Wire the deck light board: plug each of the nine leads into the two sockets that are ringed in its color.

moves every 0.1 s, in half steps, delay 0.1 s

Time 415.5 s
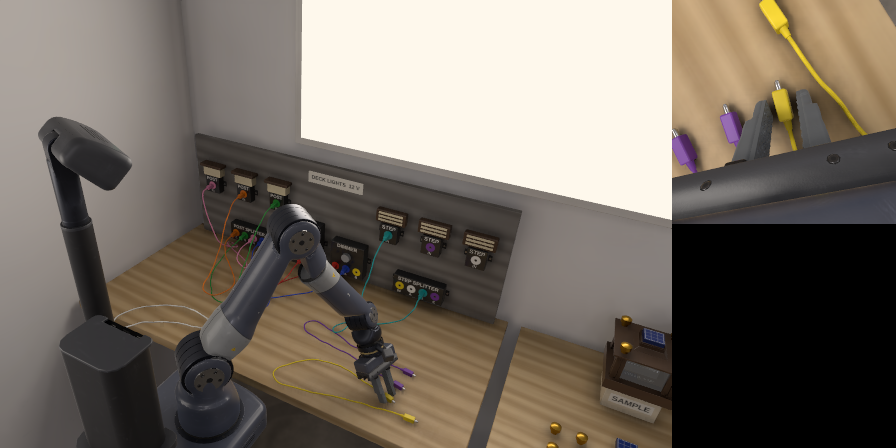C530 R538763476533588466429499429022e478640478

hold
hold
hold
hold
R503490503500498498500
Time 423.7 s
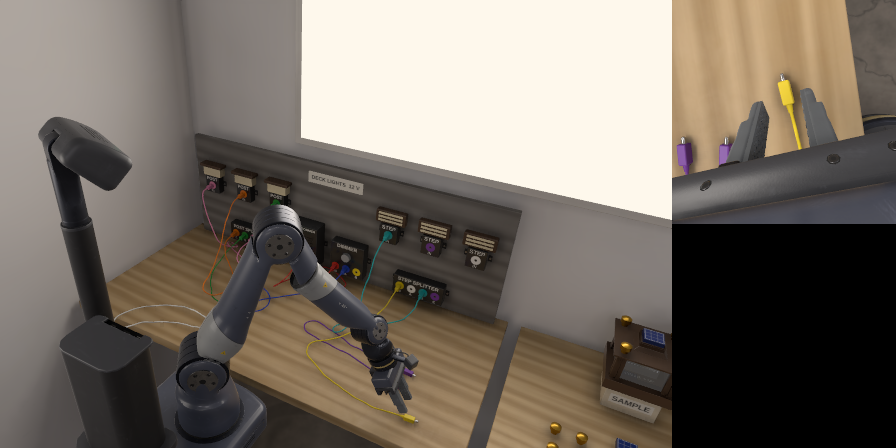C530 R547752461543588483462501408033e471634463

R505514497
R509528496498500500494
R511540494
R511542496500502500500
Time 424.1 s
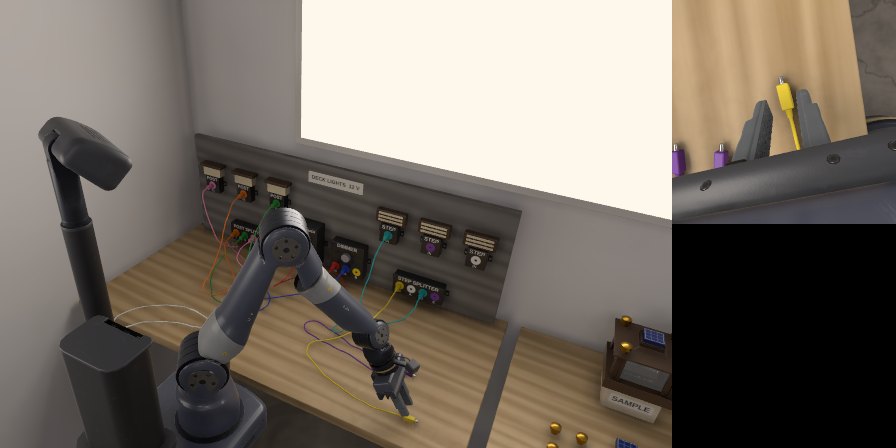C530 R548758461543588482462500408026e476637464

R507536497
R502524498
R498514500
hold
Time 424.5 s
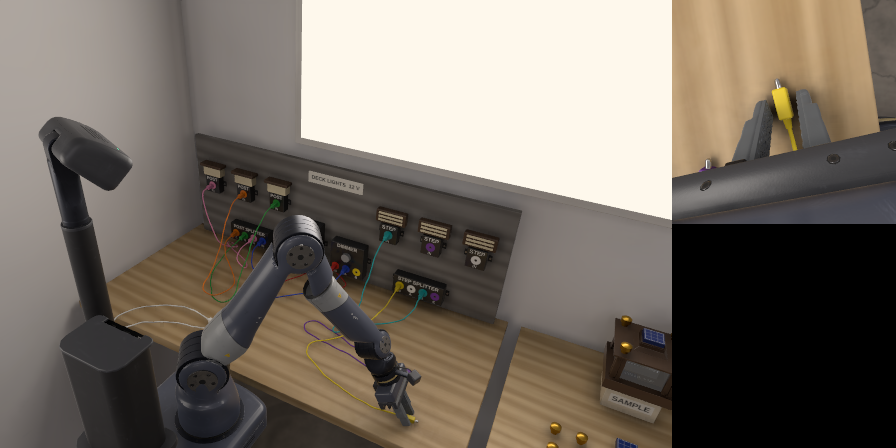C530 R549763460543588482461500408026e481640464

hold
R500504500500500500474
hold
hold
